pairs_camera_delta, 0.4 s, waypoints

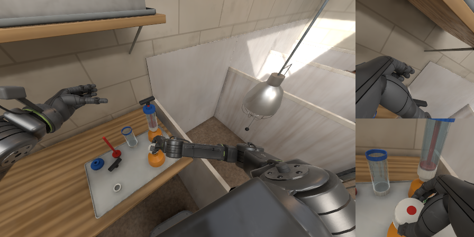R -130 155 639, -54 62 57, -12 -73 68, 46, tips 14 10 105, 17 66 105, 3 71 105, -11 65 102, -23 63 92. L -233 -72 345, 71 -30 63, 68 50 -53, 81, tips 13 10 103, 18 -89 104, 3 -89 105, -11 -90 102, -24 -88 86. Base. Camera 1570, 0 -68 -73

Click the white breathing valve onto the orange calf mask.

R: position x=-1 y=+5 z=+10 rotation rx=-0.7 ry=+1.1 rz=-1.0 grip=-15 thumb thumb_x=+1 thumb_y=+39 thumb_z=-12 index index_x=-1 index_y=-22 index_z=-5 middle middle_x=+1 middle_y=-14 middle_z=-2 ring ring_x=+1 ring_y=-6 ring_z=-1 little little_x=+0 little_y=+0 little_z=+0 | L: position x=+0 y=+0 z=+0 rotation rx=+0.0 ry=+0.0 rz=+0.0 | base forward=+0 left=+0 turn_left=+0.0
